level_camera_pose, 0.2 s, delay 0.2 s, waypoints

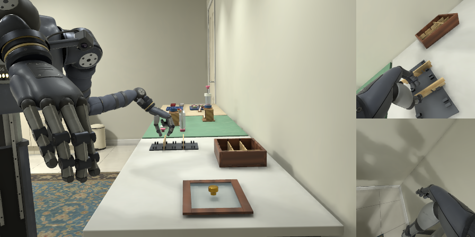R -152 110 389, 0 100 0, 71 0 -70, 96, tips 15 -12 123, 21 106 124, 4 106 125, -13 107 122, -28 104 102. L -74 285 1412, 7 100 0, -100 7 2, 22, tips 15 -28 125, 24 -65 126, 7 -66 126, -10 -41 66, -21 -39 59. Base. Camera 354, 0 15 99, 100 3 0
R462528347500600500571500430096t500500500i500500500m500500500r500500500l500500500 L482571603507600500400507502022t500500500i500500500m500500500r500500500l500500500 B500500500

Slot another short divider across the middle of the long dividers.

L481573603507600500400507501021i500501500r500500499l499500500
